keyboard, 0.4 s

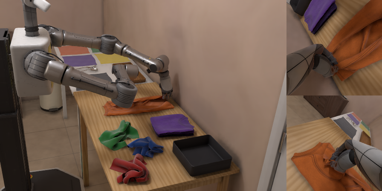R -99 914 1773, 7 99 -11, -51 13 85, 0, tips 18 46 132, 24 62 135, 6 60 134, -11 57 132. L 166 923 1878, 5 86 51, -34 -47 82, 0, tips 18 -45 132, 24 -61 135, 6 -59 134, -11 -57 132. Base. Camera 1747, 2 44 90, 100 -4 0

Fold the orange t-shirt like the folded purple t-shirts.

R> d1 r3 l1
